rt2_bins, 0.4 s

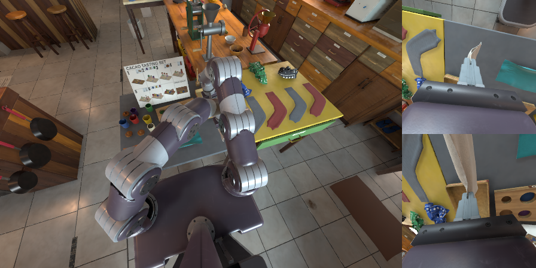R 550 -271 179, 0 -25 -97, 0 97 -25, 2. L 354 -273 179, 1 -25 -97, 1 97 -25, 2. Base. Camera 3 -20 845, 47 -14 -87, -30 -96 0

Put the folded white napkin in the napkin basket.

0 128 128 128 128 128 128 255 128 128 128 128 128 128 249 176 107 128
